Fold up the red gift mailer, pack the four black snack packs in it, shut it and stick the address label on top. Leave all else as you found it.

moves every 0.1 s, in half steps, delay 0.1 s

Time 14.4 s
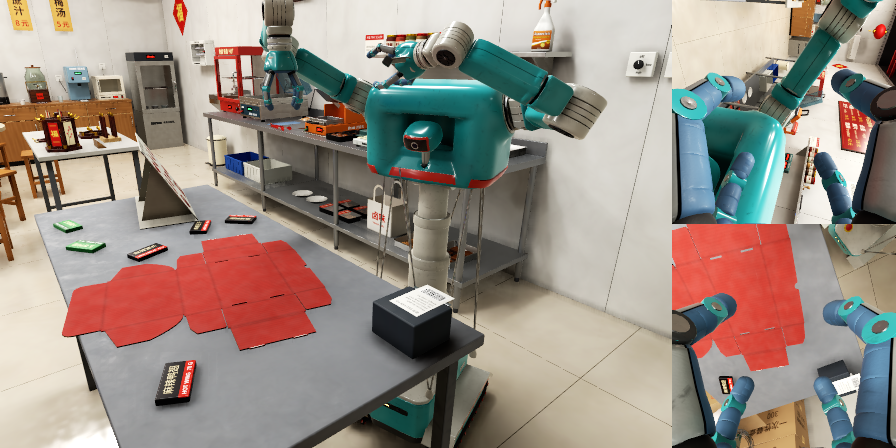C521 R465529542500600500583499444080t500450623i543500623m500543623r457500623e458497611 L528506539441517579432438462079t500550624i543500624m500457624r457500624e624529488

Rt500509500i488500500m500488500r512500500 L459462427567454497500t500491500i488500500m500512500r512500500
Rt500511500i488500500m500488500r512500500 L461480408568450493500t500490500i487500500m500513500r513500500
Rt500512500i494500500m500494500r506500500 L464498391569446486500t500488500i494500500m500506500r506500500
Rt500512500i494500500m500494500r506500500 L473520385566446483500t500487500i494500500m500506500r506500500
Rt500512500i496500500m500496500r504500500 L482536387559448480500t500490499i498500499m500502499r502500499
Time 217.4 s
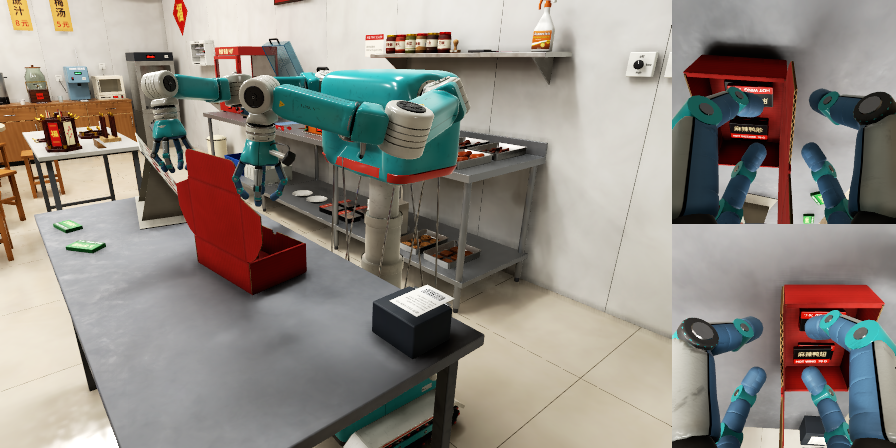C521 R390571547510599490600490500046t500471623i529500623m500529623r471500623e423526614 L457570482491599511502511401048t500533623i528500622m500472622r472500623e532534468

Lt500499500i499500500m500502500r502500500
Lt500501501i503500501m500497501r497500501
R504516501 L501518504
R513546502 L500548510498500500500
R513556502 L501556514
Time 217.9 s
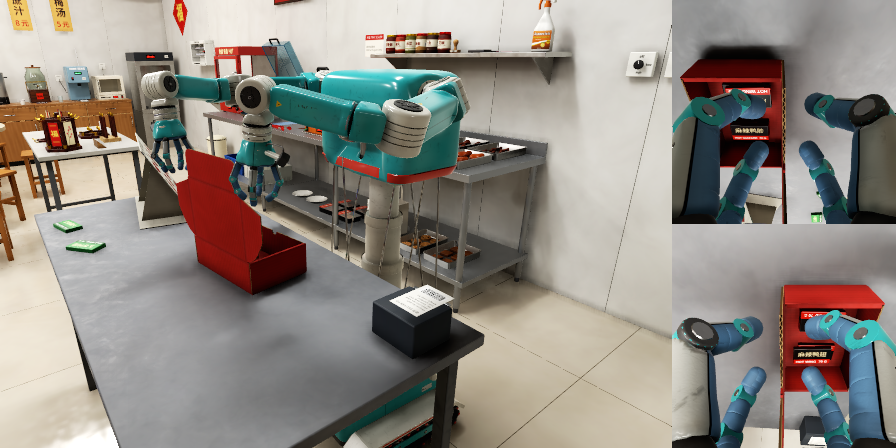C521 R391572547510599490600490500046t500471623i529500623m500529623r471500623e423527614 L456572482490599510499510401043t500529623i527500622m500473623r473500623e532535469

R508544498498502500500i499500500m500499500e497522507 L500542510t500499500m500500501r501500500
R505530497t500504500i495500500m500495500r504500500e498510502 L499530506t500495500i496500500m500505500r505500500
R506526499500500500500 L499526504
R504518501t500504500i495500500m500495500r504500500 L500520502t500495500m500506500r505500500
R502506500t500504500i495500500m500494500r504500500 L500506500t500495500i496500500m500505500r505500500
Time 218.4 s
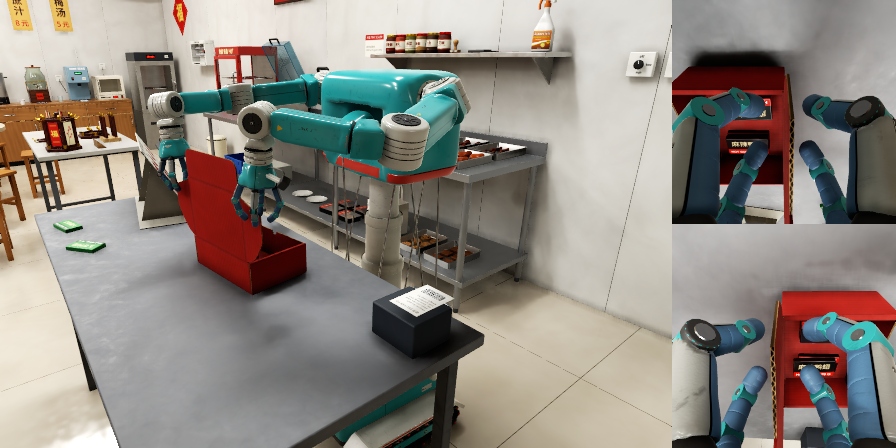C521 R393584547510599490600490500040t500473623i526500623m500526623r473500623e423533616 L455584484491599510499510400039t500526623i527500623m500474623r474500623e532541470

Rt500504500i495500500m500495500r504500500 Lt500495500i496500500m500505500r505500500
Rt500504501i495500500m500494500r504500501 Lt500495500i496500500m500506500r505500500
Rt500504501i495500500m500494500r504500501 Lt500495500i496500500m500505500r505500500
Rt500504500i495500500m500494500r505500500 Lt500495500i496500500m500505500r505500500
Rt500506500i495500500m500494500r506500500 Lt500495500i496500500m500506500r505500500
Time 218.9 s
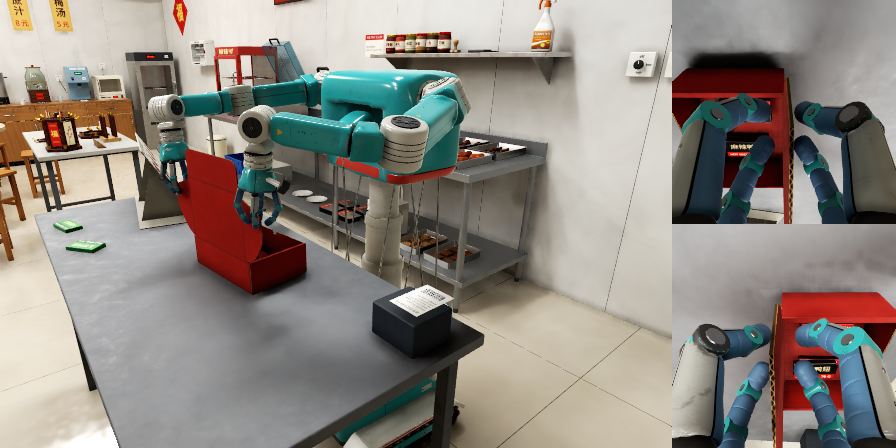C521 R393586547510599490600490500027t500479623i520500623m500519624r478500624e423533616 L455585484490599510499510400024t500519623i521500623m500481623r481500623e532542470

Rt500506500i495500500m500494500r506500500 Lt500495500i496500500m500506500r505500500
Rt500506500i494500500m500494500r506500500 Lt500495500i496500501m500506500r506500500
Rt500506500i494500500m500494500r506500500 Lt500495500i496500501m500506500r506500500
Rt500506499i494500499m500494499r506500499 Lt500494500i495500500m500506500r506500500
Rt500506499i494500499m500493499r506500499 Lt500494500i494500500m500506500r506500500
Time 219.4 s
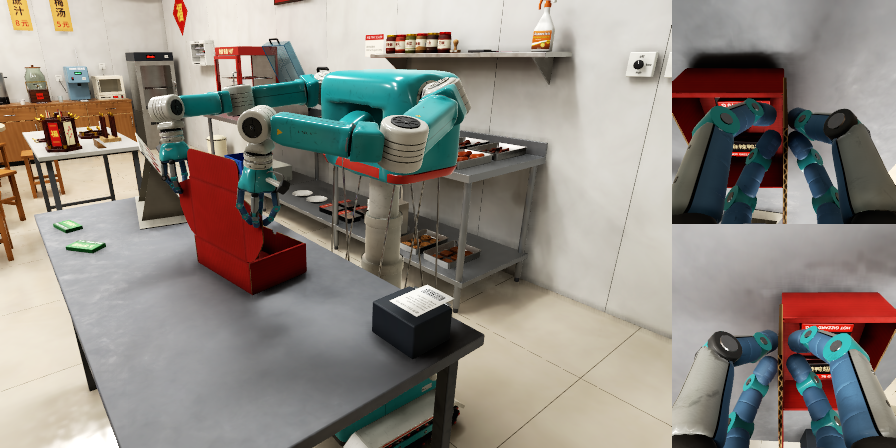C521 R393586547510599490600490500012t500486624i513500624m500511624r486500624e423533616 L455585484490599510499510400010t500512624i516500624m500489624r488500624e532542470

Rt500503499i494500499m500494499r506500499 Lt500499499i493500499m500502499r506500499
Rt500501499i498500499m500498499r501500499 Lt500500499i494500499r501500499
Rt500507496i491500495m500490494r510500495 Li494500499
Rt500513493i483500489m500482488r518500489 Lt500493498i494500497m500510496r509500496
Rt500517490i478500485m500477483r523500485 Lt500487494i487500492m500518490r518500490
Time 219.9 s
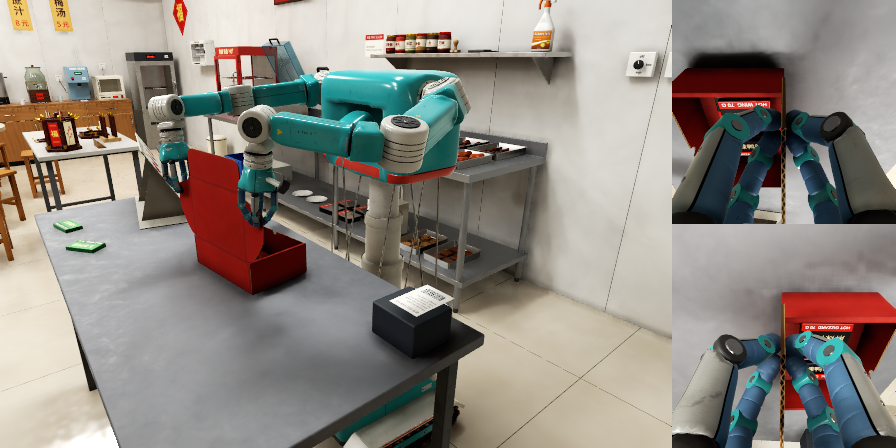C521 R393585547510599490600490500005t500489623i509500623m500508624r489500623e423533616 L455585484490599510499510400007t500510624i510500624m500490624r490500624e532542470

R503496504500506500500t500515491r521500486 L503496504500494502500t500482490i480500486m500525484r526500484
R507496507500516500500i480500486 L508498509498484502500t500483489i479500485m500525483r525500483
R515496511500530500500m500478485 L511498514498470500500i480500486
R521496514500544500500 L514498520500456500500
R525496515500554500500r519500487 L515498526500446502500
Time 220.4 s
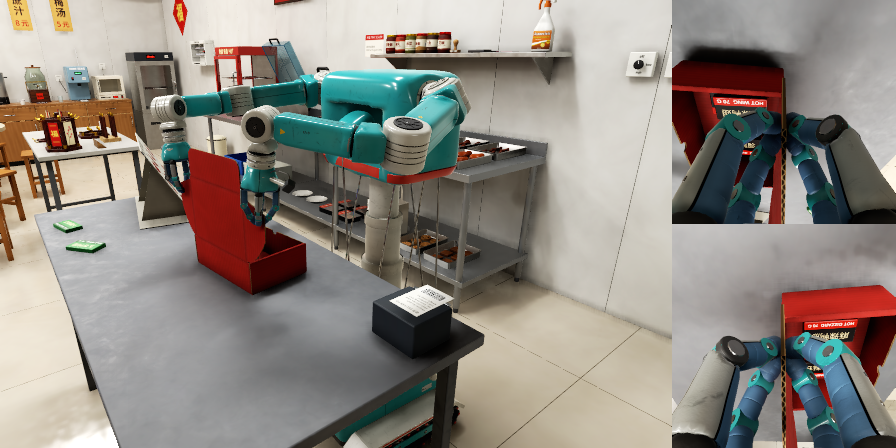C521 R394586548508599489599490488002t500492623i507500622m500507623r491500622e421534619 L456585485489599508511509401002t500507623i508500622m500492624r493500623e533542469

R531496514500562500500 L514496530500438502500
R536496509498568500500 L511496535502432502500
R538496505498572500500 L505496538502428502500e491504506
R539496500500574498500 L502498538500426500500
R538496496500574498500 L496498540500426500500
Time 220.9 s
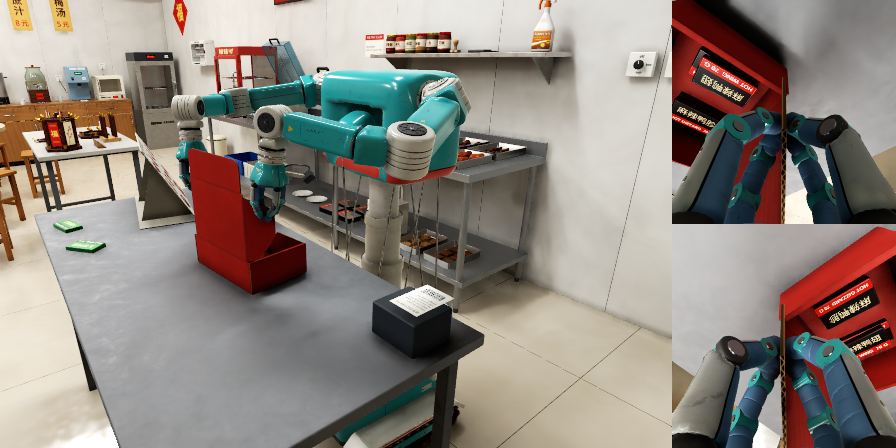C521 R401586551500599486575490435002t500492623i507500622m500507623r492500622e417536629 L459585492486599501565510425002t500507623i508500622m500492624r493500623e535545469

R538498495498572500500 L494498540500428502500
R537500493496570503500 L494500540497432507500
R538502495493564505500 L494502540494438509500
R535506499487554509500 L497506537493446514500
R531510504484542509500e497510515 L503510534489458516500i481500487m499524484
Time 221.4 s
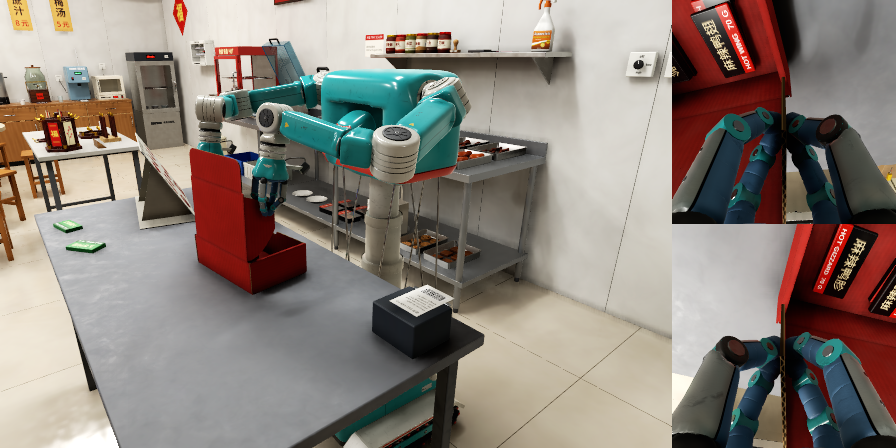C521 R411586549489598486520488403002t500492623i507500622m500507623r492500622e418538629 L458586502485598489597512480001t500507623i508500622m500492624r493500624e528548474

R531514510480530512500 L511514533485472519500m499524484
R528518517477520519500 L514518532482484522500m499524484
R527524523476510523500 L520524531478494525500m499524484
R525528526474502524500 L524530528474498525500m499524484
R525534526473500526500 L526534527473500528500m498523484
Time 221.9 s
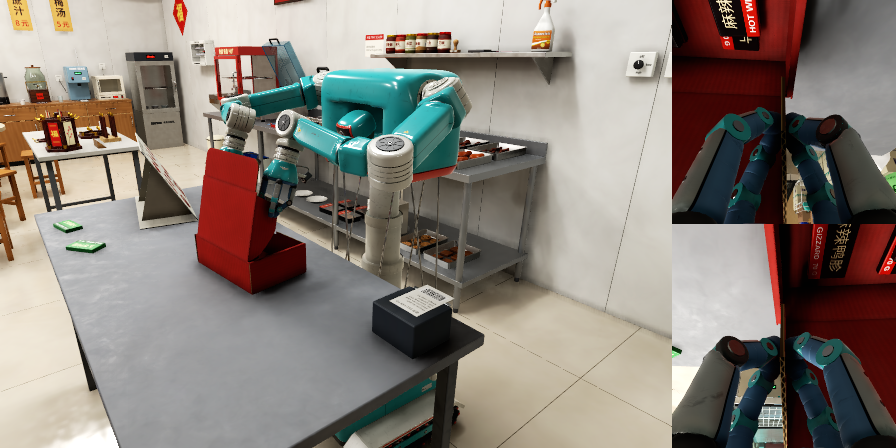C521 R419591552469591472499470405002t500492623i507500622m500507623r492500622e416543637 L460591509471591470595531500001t500507623i508500622m500492624r493500624e528554476

R523536524473500528500 L524536526473502528500m498524484
R520534518474500525500 L521536522474502524500m498524484
R515524513481500518500 L515528515481502518500t499484490m498524484
R507510507489500508500 L508512509t499484490m498524484
L503502504t499484490m498524484
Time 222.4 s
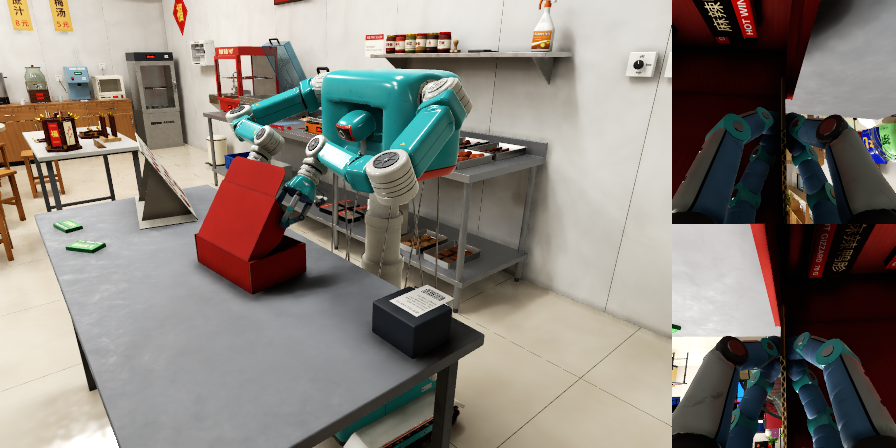C521 R424600557451573452509450414002t500492622i507500622m500507623r492500622e418555647 L466599515452572451586551491001t500507623i508500622m500492624r493500624e529562479

L500500502498500500500t499484490m498524484
Lt499484490m498524484e496494499
Lt499484490m498524484
Lt499484490m498524484
Rt500508495i489500493m500487492r511500494 Lt499484490m498524484
